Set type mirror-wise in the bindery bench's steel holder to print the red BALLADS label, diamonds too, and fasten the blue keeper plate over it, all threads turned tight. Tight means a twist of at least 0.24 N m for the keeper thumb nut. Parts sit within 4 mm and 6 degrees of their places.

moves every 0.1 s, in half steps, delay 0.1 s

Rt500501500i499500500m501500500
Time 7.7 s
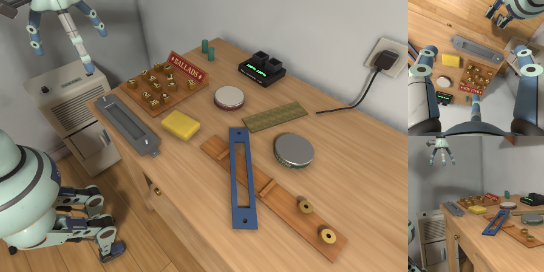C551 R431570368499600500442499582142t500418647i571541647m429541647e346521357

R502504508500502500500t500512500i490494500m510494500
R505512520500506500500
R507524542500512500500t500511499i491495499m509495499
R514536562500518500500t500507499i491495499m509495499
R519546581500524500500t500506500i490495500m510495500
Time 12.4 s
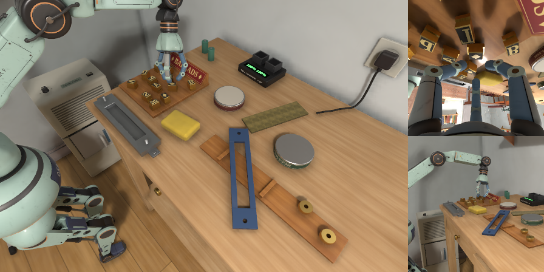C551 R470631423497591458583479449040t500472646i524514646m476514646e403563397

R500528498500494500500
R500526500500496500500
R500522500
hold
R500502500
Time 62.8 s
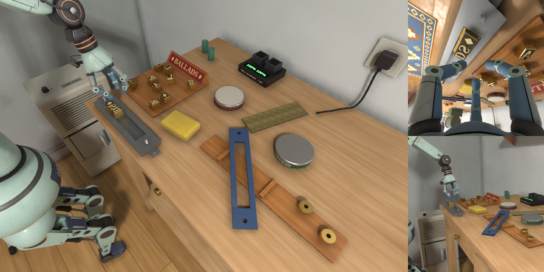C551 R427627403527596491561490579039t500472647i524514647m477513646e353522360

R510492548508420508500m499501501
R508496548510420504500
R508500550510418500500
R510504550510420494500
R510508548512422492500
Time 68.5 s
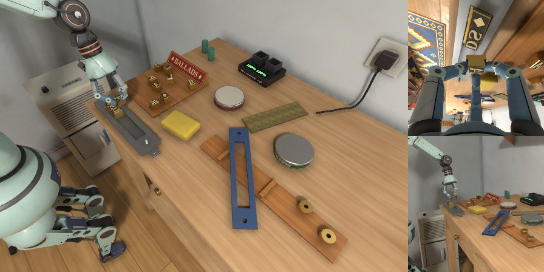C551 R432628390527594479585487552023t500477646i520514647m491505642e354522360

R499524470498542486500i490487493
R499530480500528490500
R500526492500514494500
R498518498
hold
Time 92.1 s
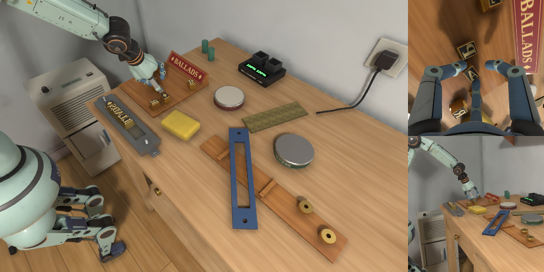C551 R456639425525591534597479486040t500472646i524514647m476514646e377531371

Rt500505500i496498500m504498500
Rt500501500m500499500
Rt500503498i496498498m504497498
Rt500507497i492496496m508494496
Rt500509496i490494495m511492495
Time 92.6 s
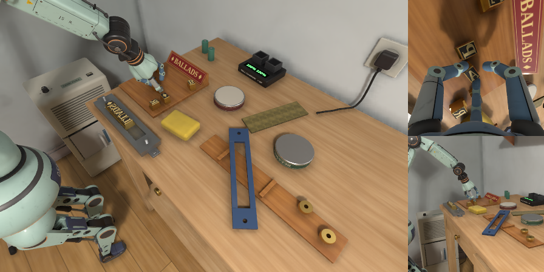C551 R456639425525591534597478486031t500476646i519511646m479513646e377531371

Rt500508497
Rt500508497
Rm508491496
Rm507490496
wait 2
R500484500
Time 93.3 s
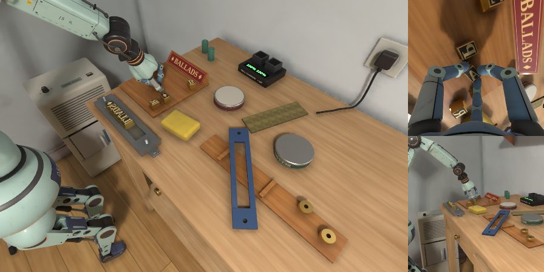C551 R456639425525591534597479486022t500477646i510506642m482514646e377531371

R500468498500502502500
R496454492500508504500
R493448482498516506500m506489496
R491458462494536510500
R486476444492554514500
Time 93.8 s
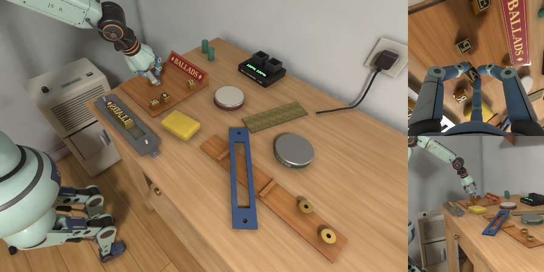C551 R455628422525592531596482477022t500477646i510505642m481513646e372529369

R484486434492564514500
R482488429492570512500
R482492427492574508500
R482496427492576504500
R480502427492574500500
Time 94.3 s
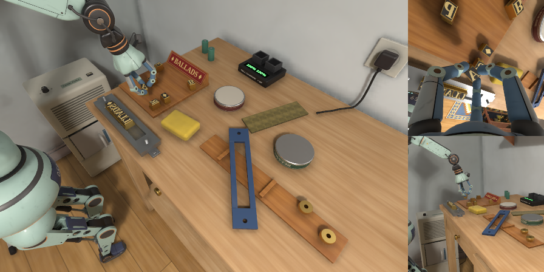C551 R451625403527596508565488425022t500477646i510505642m481513646e364525364

R480504427492576498500
R480510427494574494500
R482512429494572490500
R484514434494566488500
R486514440494560486500t500509497m506489496
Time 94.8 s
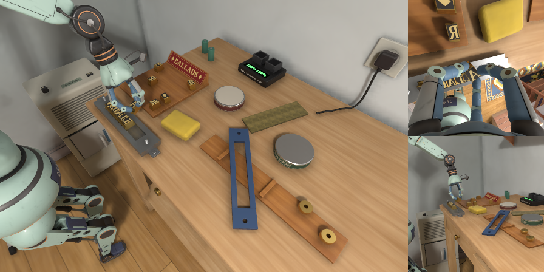C551 R446627382529594482501481402022t500477646i510505642m481513646e359524362

R487522454494546488500
R491528466496532490500
R495528482498518494500
R498524494
R498512500500502500500
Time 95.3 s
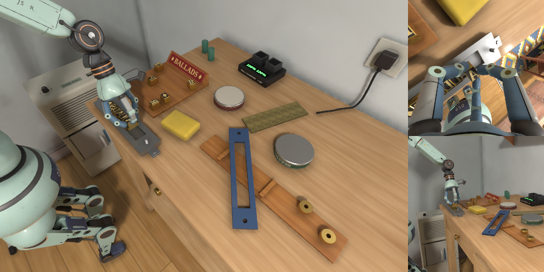C551 R444633372529591469468479408022t500477646i510505642m480512646e361524362

hold
R500500500
hold
hold
hold
R496504506498500500500
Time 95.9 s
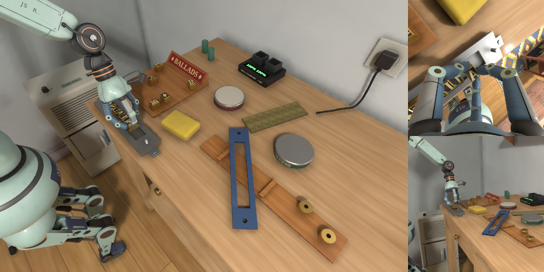C551 R444635372529591469468479408022t500477646i510505642m480512646e362524363

R492508510496500498500
R492512510
R494516506
R498518502
R500514502
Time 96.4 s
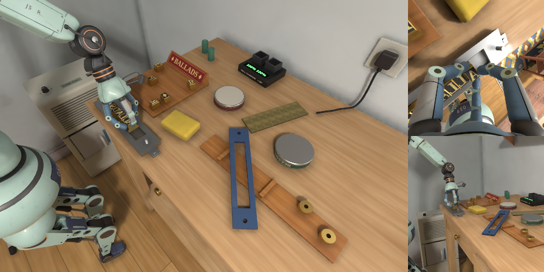C551 R442638374530590467468477408022t500477646i510505642m480512646e363525364

R498508504
R494504506
hold
hold
hold
Rt500504498m503494498
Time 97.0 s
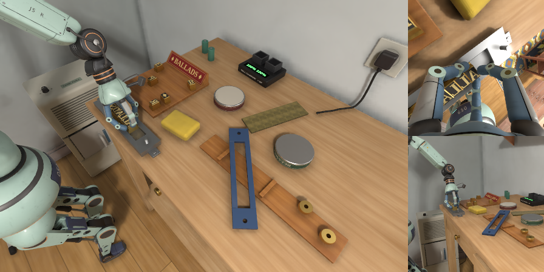C551 R442640374530590468467478408022t500477646i510505642m480512646e364525365

Rt500501500m501500500
Rt500498500i502501500m498501500
Rt500496500i504502501m497502500
Rt500496500
Ri503502500
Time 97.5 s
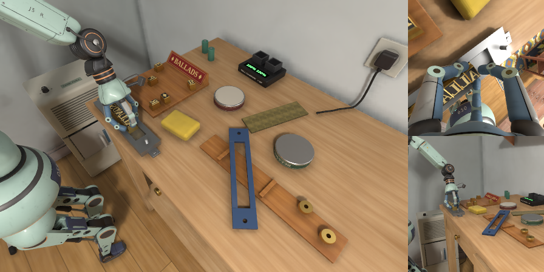C551 R442639374530590468467478408028t500475646i512507642m478515647e364525365

Rt500497500m500499500
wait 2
Rt500498501
R500492500
R500476500
R512462512500492500500t500501500i504502502
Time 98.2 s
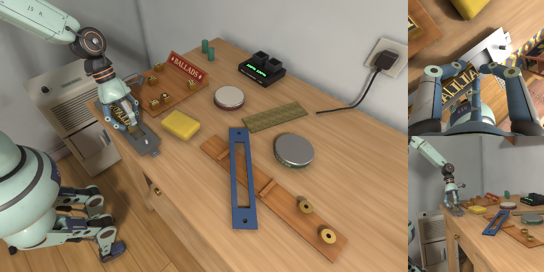C551 R442638374530590468467478408032t500471647i514508642m477514646e364525365

R529456531502478502500t500501500i507504503m499500500
R550460556506460504500i508505504
R569468578506444504500i506504503
R583474591506434500500i504503502m499500500
R587480595506430494500
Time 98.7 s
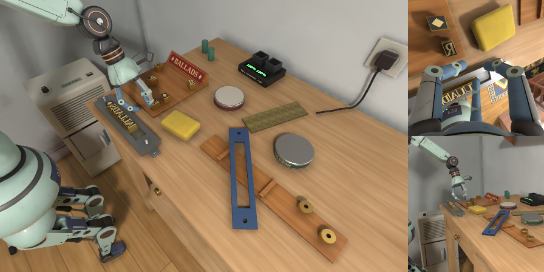C551 R454628389536592483502481402038t500472647i522513646m476514646e364525365

R585488595506430490500i502501501
R587496597504428486500
R585504593501432482500
R581508589501438480500
R566512574501448480500
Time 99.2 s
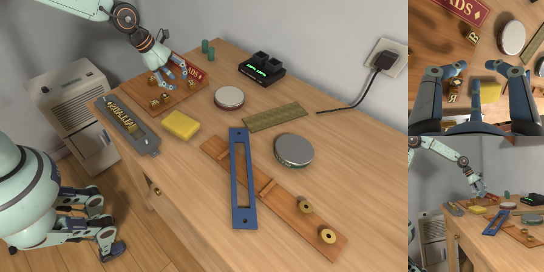C551 R478626416547587512559479422040t500472647i524514647m476514647e377531371

R554518560499458480500
R537522541500472486500
R521524521500484492500
R508518508
R500508502
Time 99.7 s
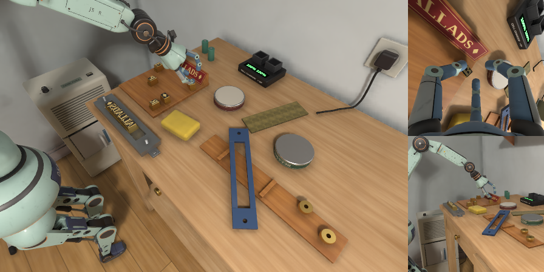C551 R489631429552581526576470442040t500472647i524514647m476514647e387538377

hold
hold
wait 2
R500510500502500500500
R500520498
R502524498
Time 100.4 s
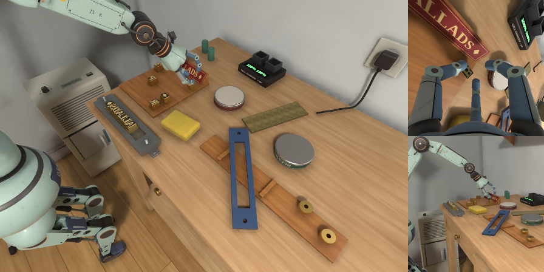C551 R489632429552581527575471441040t500472647i524514647m476514647e388538377

R502522500
R500520500
R500516500
R500508500
hold
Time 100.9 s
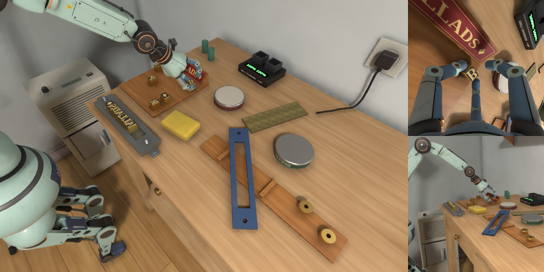C551 R489638429552581527575471441040t500472647i524514647m476514647e390540378

Rt500505500i495497500m504498500
hold
Rt500505500m504498500
Rt500501500m501499500
Rt500504499i496497498m505496498
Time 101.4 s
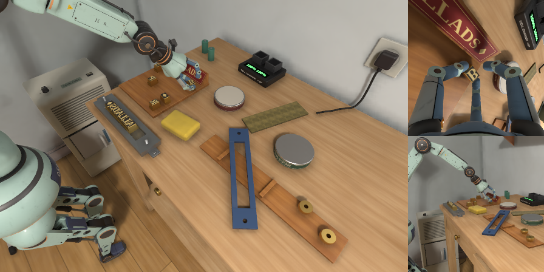C551 R489638429552581527575471441032t500476647i520511647m478513647e390540378

Rt500507497i492495496m509494496
Rt500509496i490494495m512492494
Rm510492495
Rt500509497i495497498m510491495
Rt500509497m509490496
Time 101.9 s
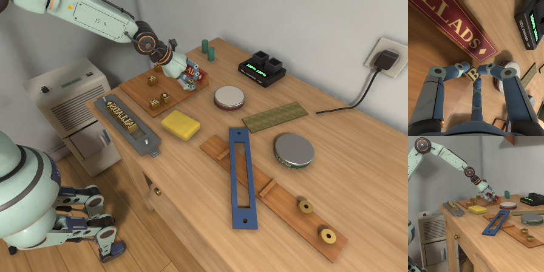C551 R489638429552581527575471441022t500478646i510506642m481514646e390540378

Rm508489496
R500498500
R500484500
R498466498
R492452488496492502500
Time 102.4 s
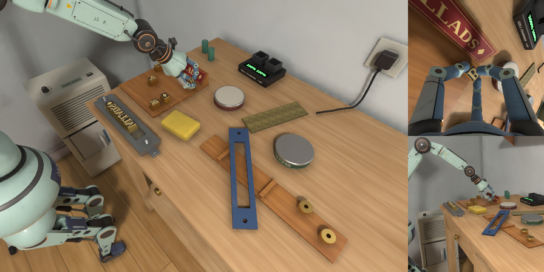C551 R489636429552581527575471441021t500478646i508505642m481514646e390540378

R481446475490480504500
R466460451482462511500m508488495
R454480433478444515500
R448490426481432517500
R445490422485426517500
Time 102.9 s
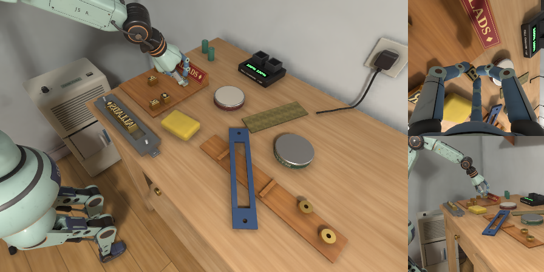C551 R480626417536588531592472474021t500478647i508504642m481513646e384534371

R443494418488424514500
R443498418492424514500
R443502418498424514500m507488495
R443506418504422512500
R443510418510422512500
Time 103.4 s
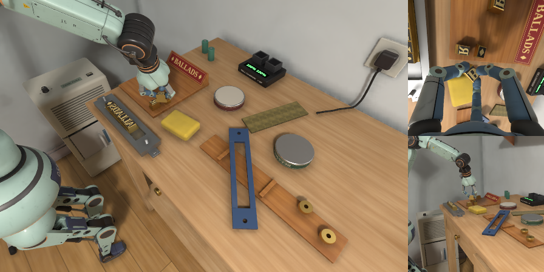C551 R464625395499592539588482544021t500478647i508504642m481513646e384532362

R443514420514424512500
R445514424518430509500
R452516432520438507500
R460524443518450507500
R471530457516462505500
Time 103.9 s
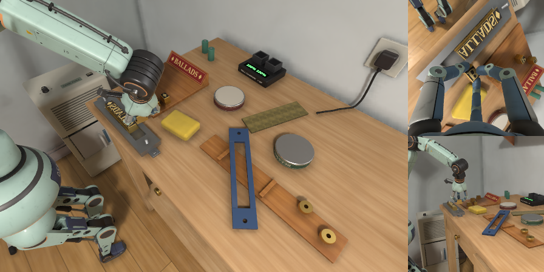C551 R449628375467584543546475585021t500478647i508504642m480513646e391536355

R483530477510480504500
R494526490502492502500
R498514498
hold
hold
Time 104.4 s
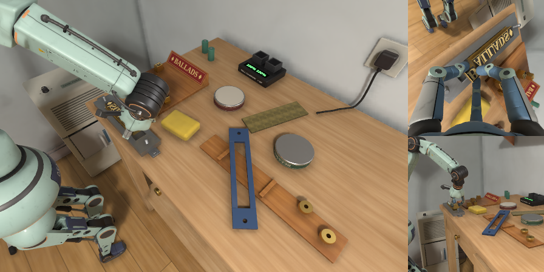C551 R445634370459581543535471589021t500478647i508504642m480513646e396539353

hold
R500500500
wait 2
R498502500498502500500m507487495
R494506502496504498500
R494510504496506498500
R496512504
R498516502498502500500
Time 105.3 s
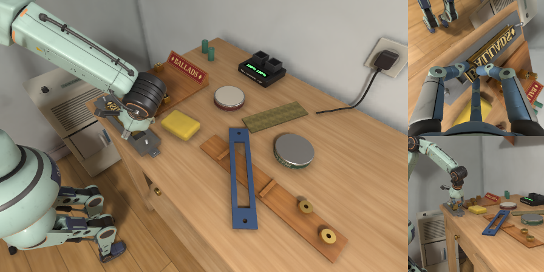C551 R444636371461582542537472589021t500477647i508504642m479512647e395539353

R498518500
R496514502
R494506504
hold
hold
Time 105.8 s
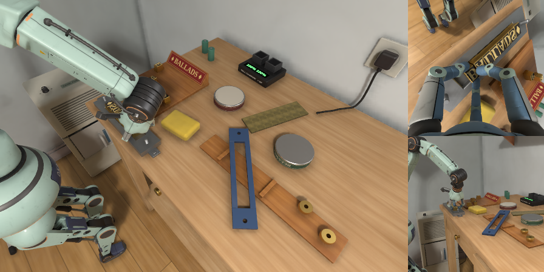C551 R444639372461582542538473589021t500477647i508504642m479512647e395539354

R498500500
hold
Rt500507497m507492496
Rt500502499m502497499
Rt500499500i501501500m499500500
R500500500t500497500i503502500m497501500
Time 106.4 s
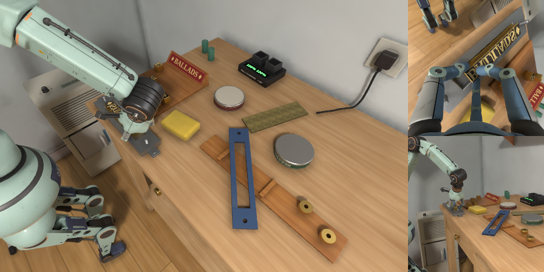C551 R443639372461582542538473589022t500477647i508504642m479513647e395539354

Rt500495500i505503501m495502500
Rt500494500i511506503m495502500
Rt500494500i511507504m495501500
Ri510506503m495501500
Rt500496500i507504502
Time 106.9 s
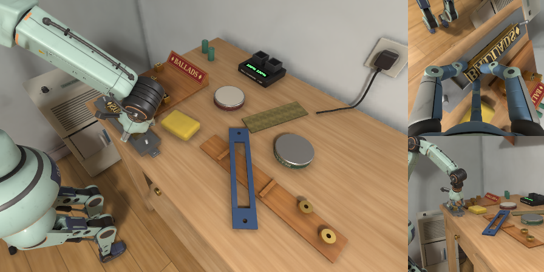C551 R443639372461582542538473589034t500473646i517510644m476515646e395539354

Rt500496501
R500500500t500499500i500500501m500499500
R500488500t500504500i494497499m505496499
R502474502500500498500t500508498i490494496m510494497
R509460516500496488500t500509498i490494496m510494497
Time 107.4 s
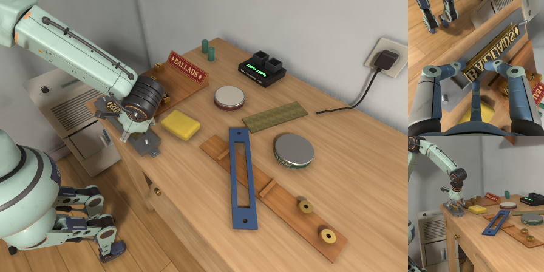C551 R443638372461582542538473589039t500471646i522513646m475514646e395538354

R517454533501494474500t500498501i506503502m497502502
R530456559501488456500
R543464579498484442500t500494502
R549474594496482432500
R551486594492480428500m499501500
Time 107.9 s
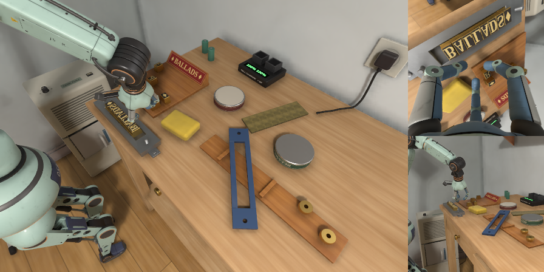C551 R451627384485591539520464591038t500473646i523513646m476513646e382531358

R549498588490482432500
R543510577490484442500
R536518563491488454500
R525522545493492466500
R515524528495494478500
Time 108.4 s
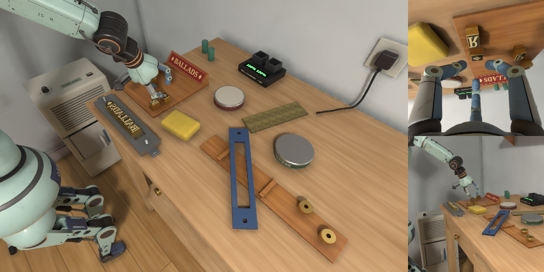C551 R464628406531589532486471595040t500472647i524514647m476514647e372528364

R506522510498498490500
hold
R500504500
hold
hold
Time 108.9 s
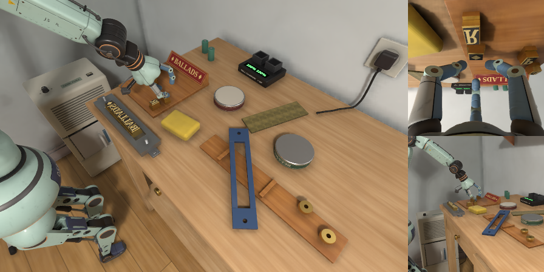C551 R466632410539587531481475595040t500472647i524514647m475514647e373528366

hold
R500510500
R500520500500502500500
R500524500
R500522500
R500518500
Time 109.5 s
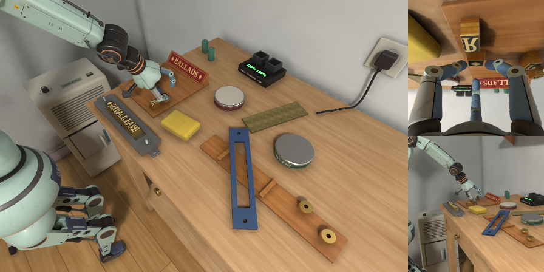C551 R466636410539587531481475595040t500472647i524514647m475514647e375529367

R500516500
hold
hold
R500500500
Rt500505500i495497500m504498500
hold
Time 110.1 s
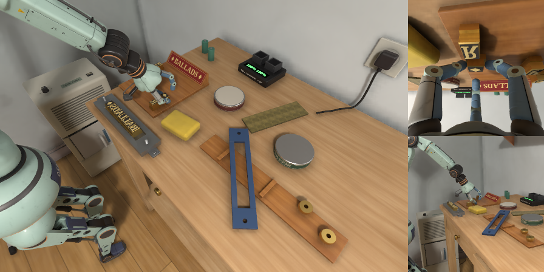C551 R466639410540587531481475595040t500472647i524514647m476514647e377530367

Rt500505500m504498500
Rt500499500i499500500m504497500
Rt500503499i496497498m502498499
Rt500506497i491494496m506496497
Rt500510496i488492494m509495495
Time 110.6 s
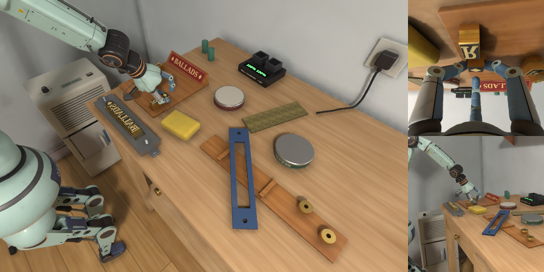C551 R466639410540587531481475595032t500475647i521513647m481511646e377530367

Rt500510496i488491494
Rt500509497i489490494
Ri489488494
Rt500507498m501500500
hold
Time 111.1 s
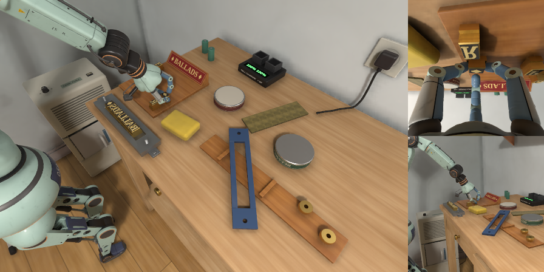C551 R466639410540587531481475595023t500478646i519515647m489506642e377530367

hold
R500484500
R498468498500502500500t500508497i490487494
R496452490500508502500
R493446482500518506500
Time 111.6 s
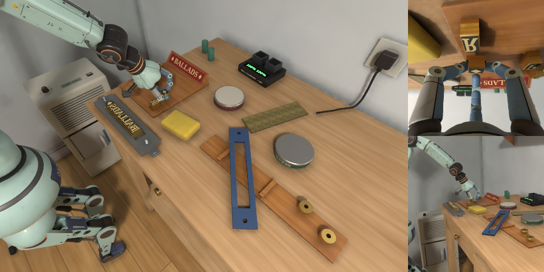C551 R466634409540587530483475595023t500477646i519514647m490506642e375529367

R487460462498536512500
R480478445496552514500
R478486433494564514500
R476490427494570512500
R474496425494574506500i490487493
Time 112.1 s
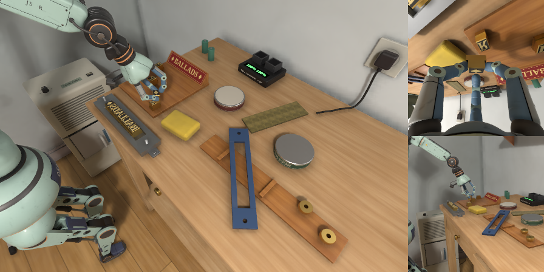C551 R462626395539592510528478593023t500477646i519514647m490506642e366525363

R474500425494574502500
R474506427494574498500
R476512427494572494500
R478514433494566490500
R478516441494560488500
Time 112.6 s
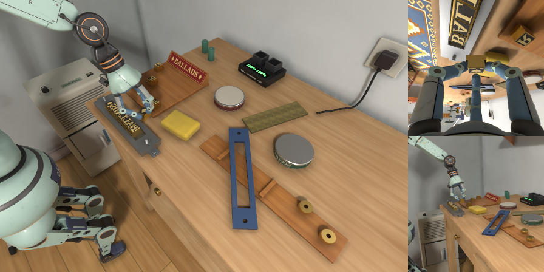C551 R455627374537591479581480556023t500477646i520513647m490506642e362524362

R483524455494546488500
R489530466496532490500
R493530480498518496500
R496524494
R498514500500502500500
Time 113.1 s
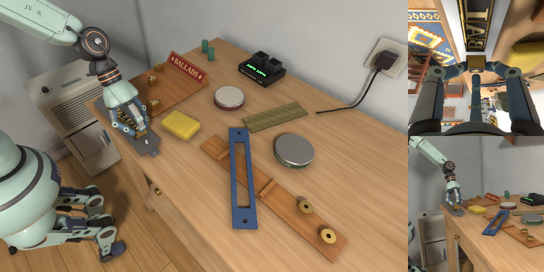C551 R451634364535587464593475529023t500477646i520513647m490506642e364525363

R498504500
hold
hold
hold
R498500504500498500500i490486493
R494502506500496500500
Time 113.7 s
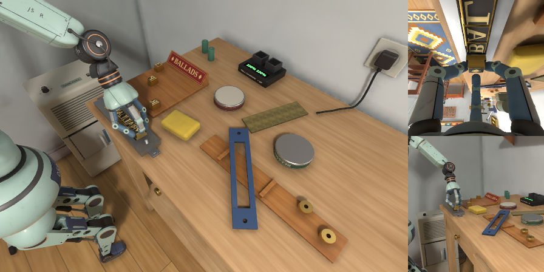C551 R451635364534587464593475528023t500477646i520513647m490506642e365525363

R492502508502496498500
R492502508502496498500
R492504506500496500500
R494504506500496500500
R496506506502496498500
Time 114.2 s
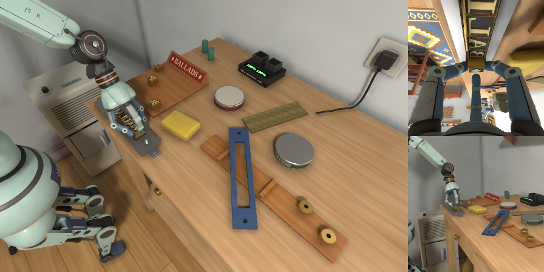C551 R449636366537587466591474532024t500477646i521513647m490506642e364525363

R496508504
R496512500
R498512500
R500510502
R500510502
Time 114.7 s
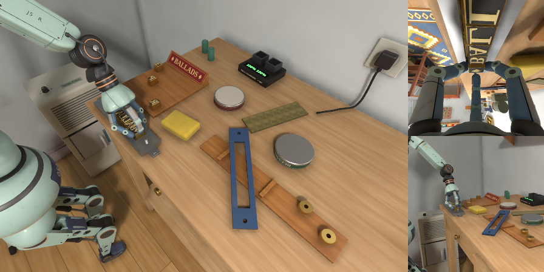C551 R449638366538586467591473533023t500477646i520513647m490506642e364525363

hold
hold
hold
R498500500t500504499i495493497
Rt500499500i500499500
Rt500498500i502501500m498501500
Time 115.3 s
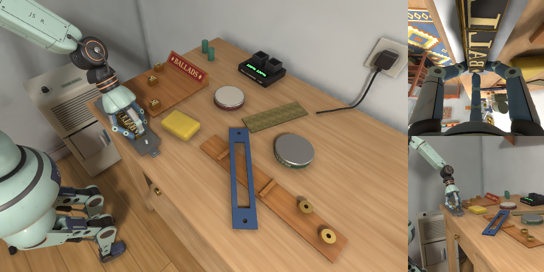C551 R449639366538586467591473533024t500477646i520513647m490506642e365525364

Rt500496500i504502500m496502501
Rt500496500
Rm497502500
Rt500496501
Rt500496501
